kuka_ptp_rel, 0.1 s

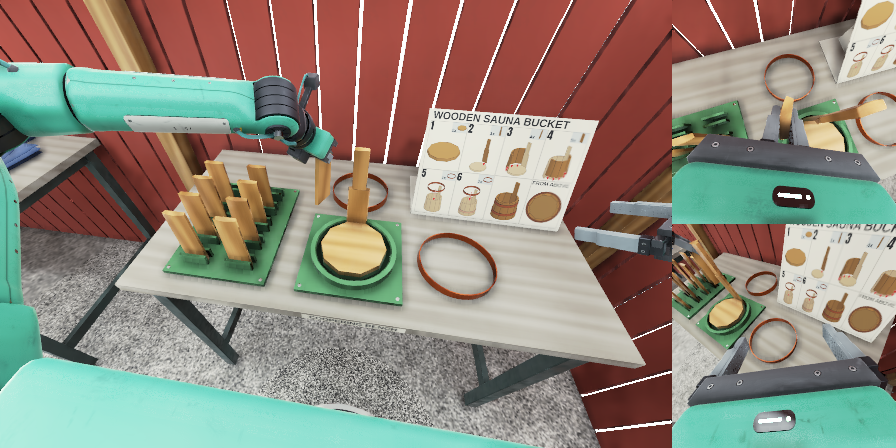R joints 122 101 -115 126 -74 43 -19, 495 -388 1064, 64 55 -54, 64 -77 -1, 110. L joints 109 41 -107 112 -112 56 52, 650 117 1040, 59 -24 -77, -45 -89 -7, 13. Torso joints 598. Base. Camera 130 11 1389, 66 10 -74, 15 -99 0

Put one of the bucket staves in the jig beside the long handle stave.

R: PTP_REL {A1 0.04, A2 -0.05, A3 0.07, A4 -0.02, A5 0.02, A6 0.08, A7 0.08}
L: PTP_REL {A1 -0.38, A2 0.18, A3 -0.02, A4 -0.11, A5 1.80, A6 -2.24, A7 -4.78}
L: GRIP(0.0)
